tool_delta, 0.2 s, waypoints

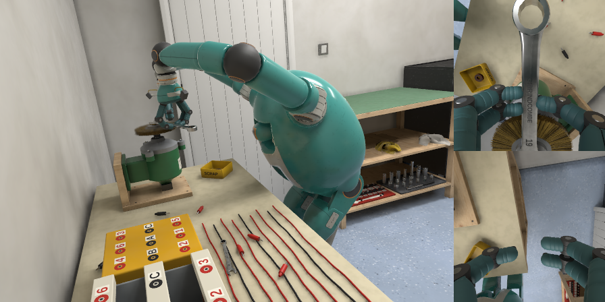R -279 265 1415, 0 100 1, -20 -1 98, 27, tips 0 -23 130, 12 22 131, -12 22 131. L -196 226 1056, -3 100 8, -74 3 -67, 13, tips 0 16 129, 12 -14 131, -12 -14 131. Base. Camera 1282, -3 29 96, 99 12 0

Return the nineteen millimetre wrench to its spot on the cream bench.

R501500500500500500501t500500500i500500500m500500500 L499506500500500502487t500486491i500516492m500515492
